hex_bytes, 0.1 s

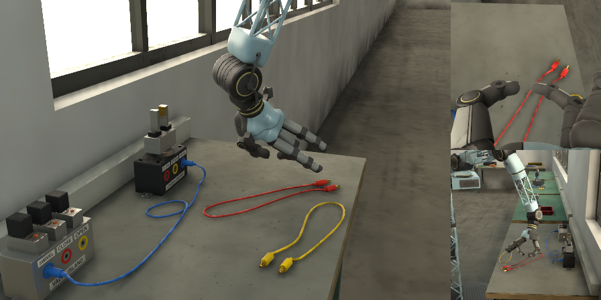R 123 429 1146, 35 82 45, 86 -10 -50, 20, tips 0 -23 158, 30 124 157, 0 20 160, -30 124 157. Camera 514, 0 34 94, 100 0 0

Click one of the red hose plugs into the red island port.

81B89783E7A07C88B7DCB800800800800800800800800800800800800
